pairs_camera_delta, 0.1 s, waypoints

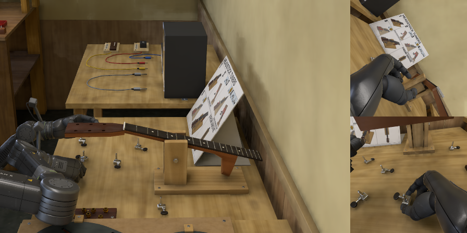R -316 182 1711, 9 40 91, 99 7 -13, 10, tips 15 29 124, 15 65 125, 7 44 65, -10 42 58, -22 41 53. L -271 29 1750, 79 12 -60, -60 30 -74, 14, tips 15 -26 124, 15 -67 125, 6 -43 74, -10 -40 66, -21 -39 60. Base. Camera 865, 2 -92 -39

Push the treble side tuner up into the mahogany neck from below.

R: position x=+4 y=-7 z=-9 rotation rx=+0.0 ry=+0.4 rz=+0.1 grip=-10 thumb thumb_x=+0 thumb_y=+7 thumb_z=-2 index index_x=+1 index_y=-8 index_z=-2 middle middle_x=+0 middle_y=+0 middle_z=+0 ring ring_x=+0 ring_y=+0 ring_z=+0 little little_x=+1 little_y=+0 little_z=+0 | L: position x=+0 y=+0 z=+0 rotation rx=+0.3 ry=+0.2 rz=+0.8 grip=-1 thumb thumb_x=+0 thumb_y=+0 thumb_z=+0 index index_x=-1 index_y=+0 index_z=+0 middle middle_x=+1 middle_y=+0 middle_z=+0 ring ring_x=+0 ring_y=+0 ring_z=+1 little little_x=+1 little_y=+0 little_z=+0 | base forward=+0 left=+0 turn_left=+0.0
